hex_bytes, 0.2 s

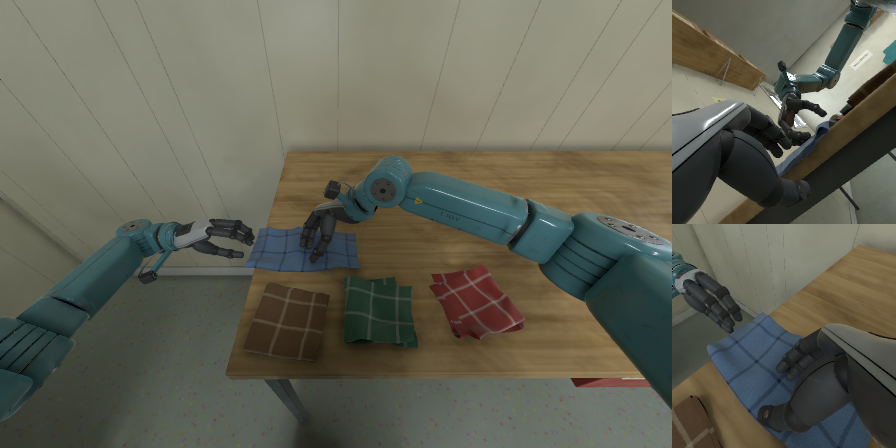R -55 398 324, -46 76 -46, -37 31 88, 44, tips 15 17 124, 21 76 125, 4 77 125. L -214 427 353, 82 57 4, -57 82 -3, 43, tips 15 -18 124, 21 -76 125, 4 -76 125. Base. Head 0 45. Camera 1227, 0 71 71, 100 0 0

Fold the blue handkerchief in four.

80480180A80080080089A80080080080080080080080080080A7A8872800800800910800800800800800800800800800800800800800800
